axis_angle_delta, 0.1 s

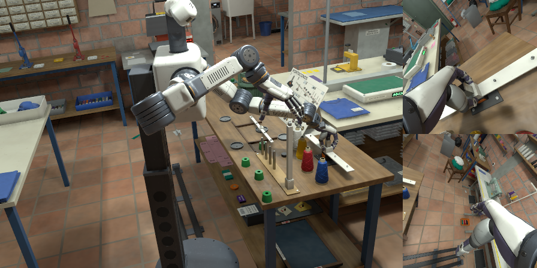R 359 -420 475, 0 -1 -100, 96 -29 0, 96, tips 15 -12 123, 21 106 124, 4 106 125, -13 107 122, -28 104 102. L 696 62 71, 0 0 -100, -98 -21 0, 30, tips 15 -24 124, 24 -68 125, 6 -69 125, -10 -43 56, -22 -42 51. Base. Camera 109 -1504 976, 0 90 -44, 99 -4 -10

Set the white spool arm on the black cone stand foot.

right position: 0.0 0.0 0.0; thumb: 0.0 0.0 0.0
left position: 0.0 0.0 -0.1; rotation: 0.36 0.68 0.64 0.1; gripper: 1.6; thumb: 0.2 -2.2 -0.7; index: -0.2 1.3 -0.3; middle: 0.0 0.9 -0.3; ring: 0.0 0.1 0.0; little: 0.0 0.0 0.0
base: 0.0 0.0 0.0
